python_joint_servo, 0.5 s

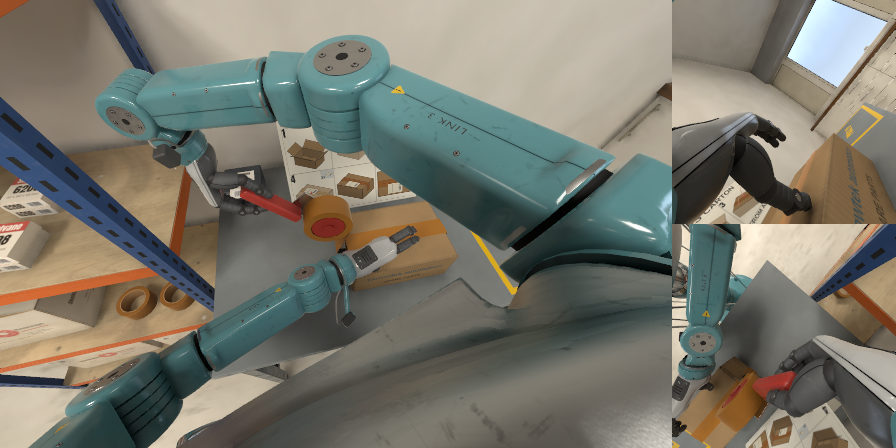R joints 96 -7 -101 52 95 -107 -12, 451 -61 285, -32 -82 -48, 14 46 -88, 17, tips 18 31 124, 23 63 125, 4 63 124. L joints 41 -3 -88 78 -20 4 46, 283 -286 153, 15 -74 -65, 9 67 -74, 83, tips 13 1 124, 21 -97 125, 4 -98 125. Torso joints 380. Base. Head -29 55. Camera 109 -34 646, 51 -28 -82, -48 -88 0
right.servo_j([1.673, -0.123, -1.760, 0.906, 1.656, -1.860, -0.210])
right.gripper.move(0.017)
right.move_thumb(0.018, 0.031, 0.124)
right.move_index(0.023, 0.063, 0.125)
right.move_middle(0.004, 0.063, 0.124)
left.servo_j([0.713, -0.046, -1.537, 1.358, -0.340, 0.073, 0.804])
left.gripper.move(0.083)
left.move_thumb(0.013, 0.001, 0.124)
left.move_index(0.021, -0.097, 0.125)
left.move_middle(0.004, -0.098, 0.125)
torso.move(0.380)
base.move(0.000, 0.000, 0.000)
head.move(-0.498, 0.957)

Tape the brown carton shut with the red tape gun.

right.servo_j([1.673, -0.151, -1.767, 0.899, 1.659, -1.906, -0.190])
right.gripper.move(0.002)
right.move_thumb(0.017, 0.063, 0.109)
right.move_index(0.021, 0.044, 0.118)
right.move_middle(0.004, 0.052, 0.119)
left.servo_j([0.697, -0.044, -1.529, 1.344, -0.343, 0.081, 0.800])
left.gripper.move(0.096)
left.move_thumb(0.017, 0.016, 0.119)
left.move_middle(0.003, -0.098, 0.125)
head.move(-0.497, 0.958)
